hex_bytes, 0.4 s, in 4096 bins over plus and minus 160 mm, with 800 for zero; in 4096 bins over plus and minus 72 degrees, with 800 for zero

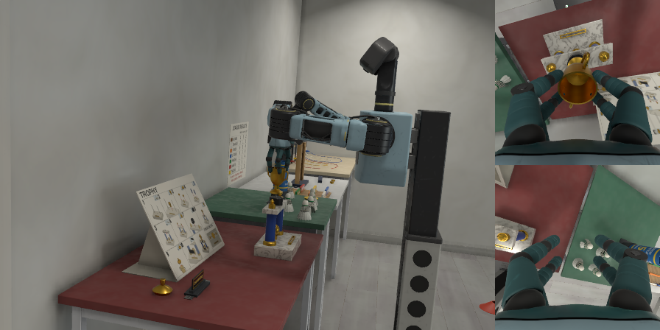R 154 223 2134, -37 91 21, -8 -25 96, 48, tips 19 -32 131, 19 32 131, -19 33 131, -19 -33 131. L 132 277 1879, 0 100 0, -46 0 -89, 39, tips 18 28 131, 19 -27 131, -19 -28 131, -19 28 131. Base. Camera 587, 1 14 99, 100 -6 0

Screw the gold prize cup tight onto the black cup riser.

8008008008008008009078008008008008008008008008008008008007F97F9891800800800CA0800800800800800800800800800800800800800800800
